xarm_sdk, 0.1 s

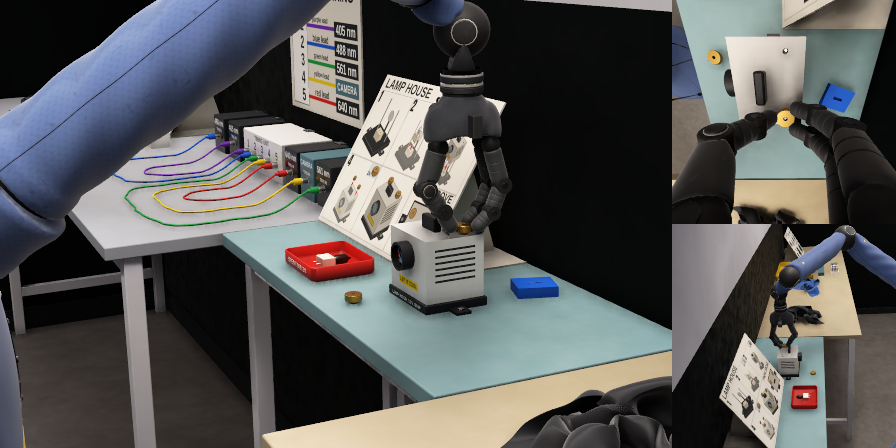R 799 10 129, 0 0 -100, 100 3 0, 15, tips 0 -20 176, 15 16 178, -15 18 177. Base. Camera 170 -1402 525, 29 92 -25, 95 -31 -3
arm.set_servo_cartesian([799.4, 10.5, 129.2, 179.8, 0.0, 91.6])
arm.set_gripper_position(83)
arm.move_thumb(0.0, -20.4, 176.3)
arm.move_index(15.2, 16.2, 177.6)
arm.move_middle(-15.2, 17.7, 177.4)
base.move(0.0, 0.0, 0.0)

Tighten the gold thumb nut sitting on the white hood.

arm.set_servo_cartesian([799.5, 9.9, 128.8, 179.8, 0.1, 91.5])
arm.set_gripper_position(113)
arm.move_thumb(0.0, -22.9, 176.2)
arm.move_index(15.2, 20.0, 177.5)
arm.move_middle(-15.2, 20.7, 177.4)
base.move(-0.1, 0.0, 0.0)
